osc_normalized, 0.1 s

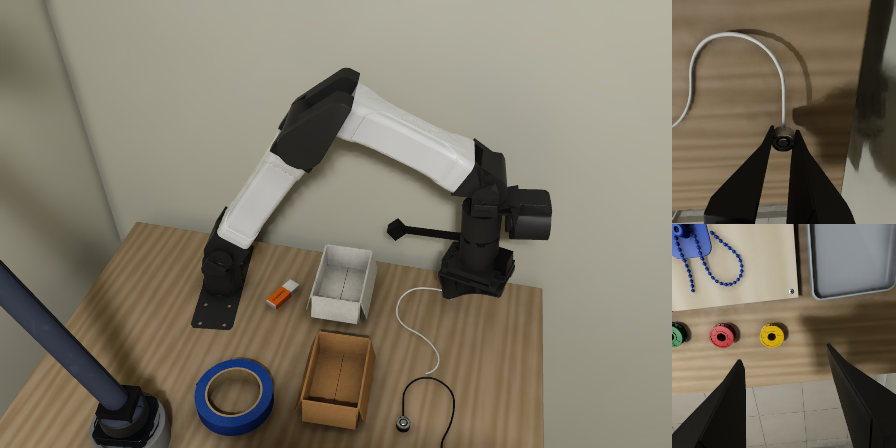R 398 -294 121, -6 4 -100, 4 100 3, 75. L 443 292 34, 9 -1 -100, 43 90 2, 19. Camera 320 -426 821, -7 74 -67, 100 9 0

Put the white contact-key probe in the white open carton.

[0.000, 0.000, 0.000, 0.000, 0.000, 0.000, -1.00, 0.015, 0.003, 0.168, 0.000, -0.097, -0.039, 0.60]
